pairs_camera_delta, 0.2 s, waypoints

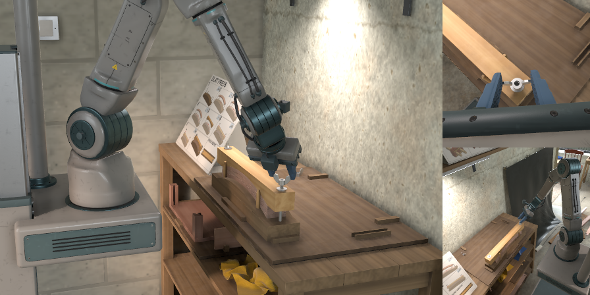R 143 58 1408, 27 56 78, 91 12 -40, 41. Base. Camera 596, 1 -97 -26

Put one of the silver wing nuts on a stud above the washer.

position x=+1 y=+6 z=+1 rotation rx=-0.1 ry=-0.4 rz=-0.1 grip=-40 | base forward=+0 left=+0 turn_left=+0.0
